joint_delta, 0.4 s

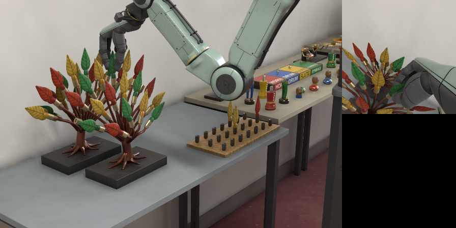R joints -2 17 119 -11 -98 14, 635 0 348, 6 1 -100, 96 -29 5, 13, tips 19 39 149, 31 70 150, 8 72 151, -13 50 70. Torso joints 751. Camera -334 1429 780, 45 -83 -33, -88 -47 -1

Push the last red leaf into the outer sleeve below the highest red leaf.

R536548528538423459516t500492500i500510499m500508499r500498509
